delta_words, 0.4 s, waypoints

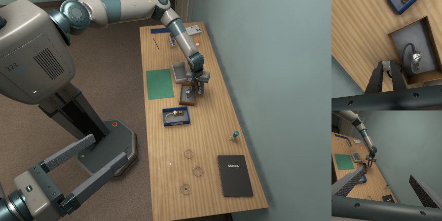R -154 416 131, 62 32 71, 77 -42 -48, 128. L 210 942 676, 23 97 -7, -89 24 38, 19. Camera 1864, -1 87 49, 100 1 0

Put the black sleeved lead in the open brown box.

R right 0 tipaway 0 L left 16 up 1 near 14 tipaway 2 cw 31 tipleft 3 close 4
